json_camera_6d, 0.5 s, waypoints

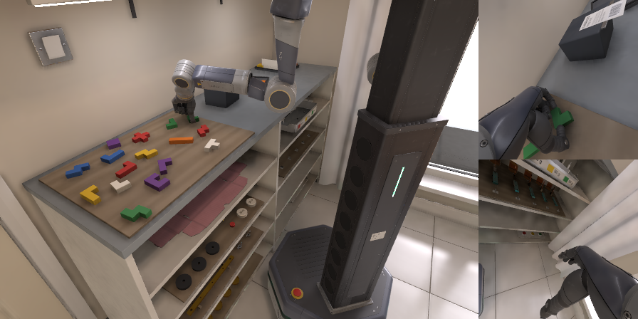R 658 1 1208, 4 83 55, -22 -53 82, 96, tips 15 -12 123, 21 106 124, 4 106 125, -13 107 122, -28 104 102. L -186 -152 1035, 5 83 56, 37 51 -78, 21, tips 16 -21 106, 17 -71 107, 6 -43 71, -10 -40 63, -21 -39 57. Base. Camera 1327, -4 -83 -56
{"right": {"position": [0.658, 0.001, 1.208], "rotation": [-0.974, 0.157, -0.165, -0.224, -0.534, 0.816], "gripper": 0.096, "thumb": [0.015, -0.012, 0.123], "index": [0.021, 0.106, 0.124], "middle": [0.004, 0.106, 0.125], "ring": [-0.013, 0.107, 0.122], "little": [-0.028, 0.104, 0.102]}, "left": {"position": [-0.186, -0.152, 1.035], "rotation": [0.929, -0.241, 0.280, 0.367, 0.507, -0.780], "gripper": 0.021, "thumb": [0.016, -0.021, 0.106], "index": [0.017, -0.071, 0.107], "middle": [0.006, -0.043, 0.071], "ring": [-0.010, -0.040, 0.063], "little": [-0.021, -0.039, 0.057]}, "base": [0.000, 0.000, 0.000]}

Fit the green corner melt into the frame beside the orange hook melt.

{"right": {"position": [0.659, 0.001, 1.208], "rotation": [-0.974, 0.156, -0.165, -0.224, -0.534, 0.815], "gripper": 0.096, "thumb": [0.015, -0.012, 0.123], "index": [0.021, 0.106, 0.124], "middle": [0.004, 0.106, 0.125], "ring": [-0.013, 0.107, 0.122], "little": [-0.028, 0.104, 0.102]}, "left": {"position": [-0.188, -0.175, 1.020], "rotation": [0.929, -0.240, 0.280, 0.367, 0.507, -0.780], "gripper": 0.006, "thumb": [0.017, -0.028, 0.104], "index": [0.018, -0.063, 0.105], "middle": [0.006, -0.043, 0.065], "ring": [-0.010, -0.041, 0.058], "little": [-0.021, -0.040, 0.053]}, "base": [0.000, 0.000, 0.000]}
